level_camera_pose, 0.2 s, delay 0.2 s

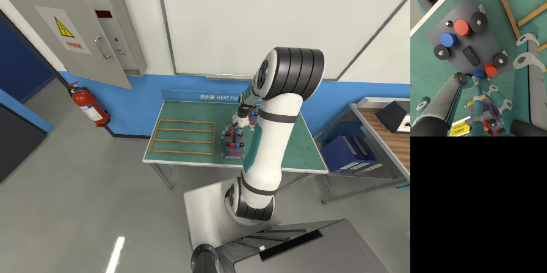R 209 706 545, 0 100 0, 4 0 100, 0, tips 0 -6 143, 106 -34 136, 6 6 144, -6 5 144, -108 -35 133. Base. Camera 828, 0 82 58, 100 0 0
R552676386500600500504500600000t500500500i500500500m500500500r500500500l500500500 B500500500

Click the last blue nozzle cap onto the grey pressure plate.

R552678386500600500504500600003t500494504i505499495m501503502r499504502l496499496
